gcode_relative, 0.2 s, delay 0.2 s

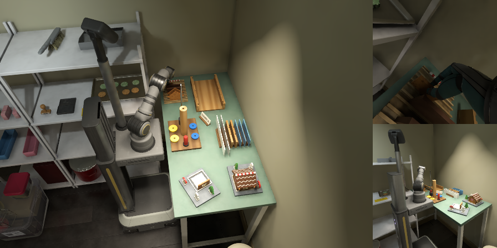R 275 532 915, 0 -1 -100, 3 100 -1, 0, tips 13 30 104, 14 47 106, 5 37 57. Base. Camera 176 -985 2243, 10 64 -77, 99 -17 -1

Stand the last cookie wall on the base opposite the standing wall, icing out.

G91 G1 X7.7 Y-7.0 Z36.8 A0.0 B0.3 C0.3 S0.0
